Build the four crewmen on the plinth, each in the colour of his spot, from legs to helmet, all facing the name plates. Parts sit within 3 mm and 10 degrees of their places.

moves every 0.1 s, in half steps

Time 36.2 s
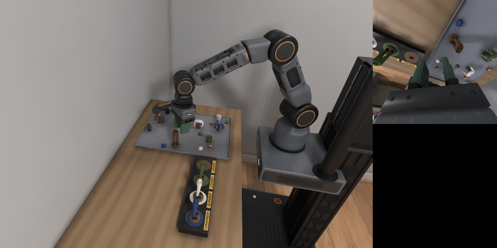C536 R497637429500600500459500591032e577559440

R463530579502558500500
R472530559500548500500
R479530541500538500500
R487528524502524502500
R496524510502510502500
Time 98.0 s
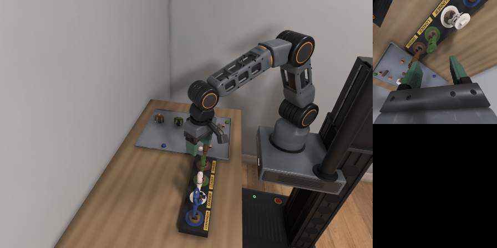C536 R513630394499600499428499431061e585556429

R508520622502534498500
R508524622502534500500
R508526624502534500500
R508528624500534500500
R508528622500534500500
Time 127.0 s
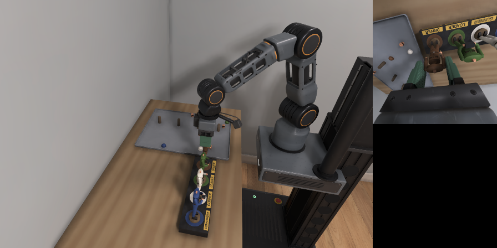C536 R520635407500600500480500402045e592552436

R500512502
R500512500
R500510500
R500508500
R500508500
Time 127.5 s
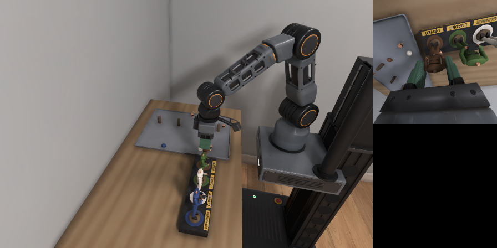C536 R520638407500600500480500402045e591552436

R500508500
hold
hold
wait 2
R500502500500498500516
hold
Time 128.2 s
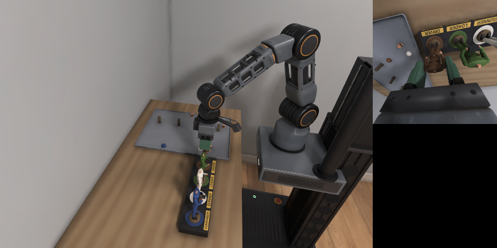C536 R520639407500600500481500402045e591552436

hold
R500500500
hold
hold
R500490500
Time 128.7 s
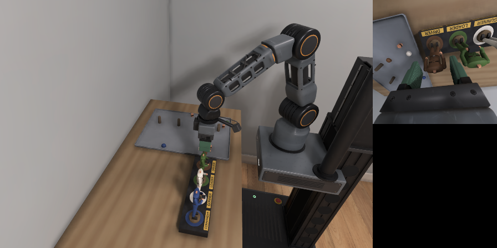C536 R520639407500600500481500402061e591552436

R500472500
R500458504500504500500
R502458510500510500500
R509466522500522500500
R515478540500538500500
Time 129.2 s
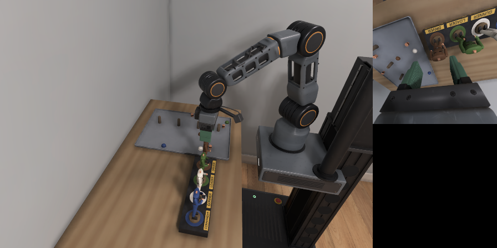C536 R522629411499600500469500405061e596551438

R524500563500550500500
R531524583500556500500
R533552587500558500500
R528578575502554500500
R522592557502544500500
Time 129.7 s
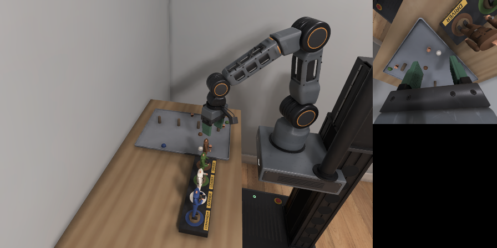C536 R529642431499600500426500433061e602549444

R515598540500534500500
R511590522500522500500
R506574510502512500500
R502550504
R500532502
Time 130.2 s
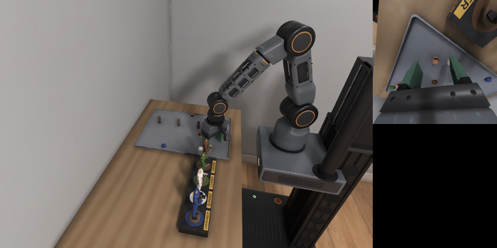C536 R531662436499600501417500445061e591552443

R500518500
hold
hold
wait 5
R500502500500500500468
R500504500
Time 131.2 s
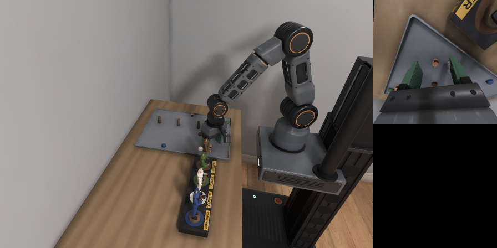C536 R531664436499600501417500445061e589553443

R500504500498502500500
R500506500
R500510500
R500514500
R500514500
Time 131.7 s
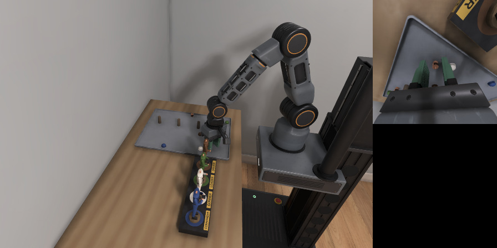C536 R531666436499600500416499445029e587553443

R500516500
R500516500
R500512500
R500508500
hold
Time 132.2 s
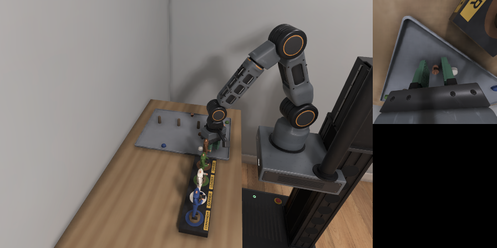C536 R531670436499600500416499445029e584555443

R500502500
hold
hold
hold
R500500500500500500471
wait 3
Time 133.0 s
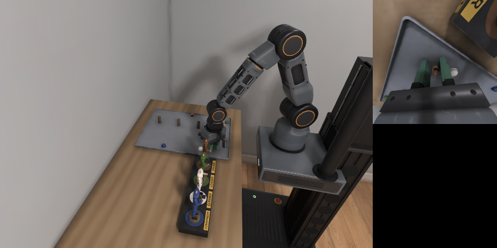C536 R531670436499600500416499445019e584555443

hold
hold
hold
hold
R500488500
R500470500
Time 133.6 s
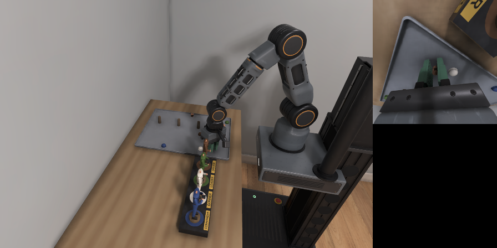C536 R531669436499600500416499445013e585554443

R500446500
R500422500
R498406488500508498500
R491396470500522498500
R484400450500534500500
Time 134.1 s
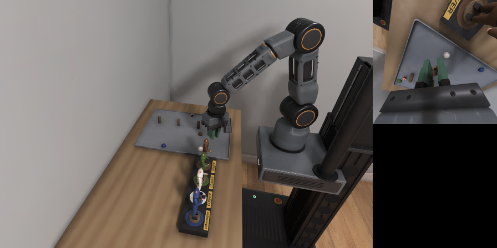C536 R530647433499600500412499452013e599549444

R480412431500544500500
R475426415500550498500
R473438403500552498500
R471452397498550500500
R471462393498546500500
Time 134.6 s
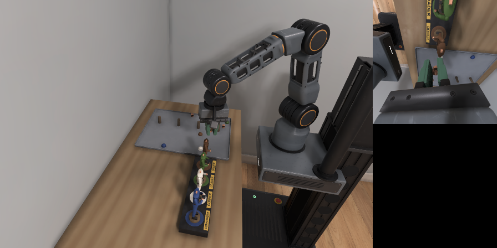C536 R524627409499600501400499496013e598550439

R468470389498546500500
R468478387500546500500
R470486389500546500500
R470492389498546500500
R468498385498548500500
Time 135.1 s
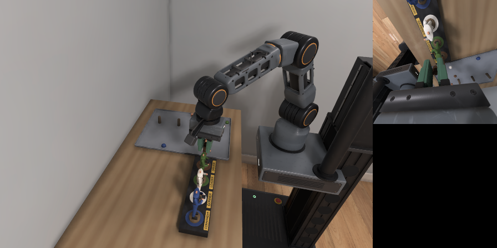C536 R516621379500600501408499539013e585557425

R466506385500552500500
R471512395500554500500
R475518413498552502500
R482524433498546502500
R484530450498536500500
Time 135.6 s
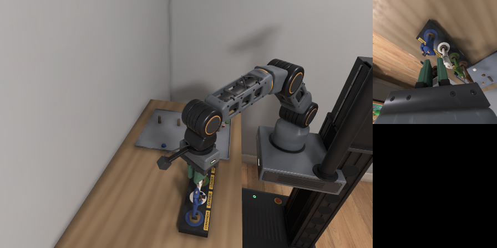C536 R509624352499600501437499577013e573574408

R489530468500522500500
R496526486
R500516498
hold
hold
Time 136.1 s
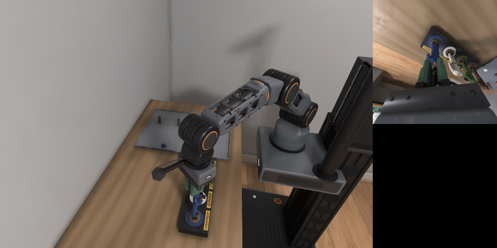C536 R508629348499600501444499583013e571579405

hold
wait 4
R500506500500502500500
R498510500
R498512500
R500512500
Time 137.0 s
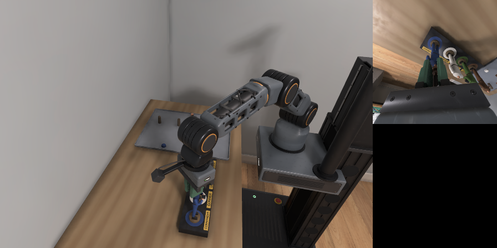C536 R508632348499600501445499584013e571579405

R500510500
R500508500
R500508502
R500506502
R500504500
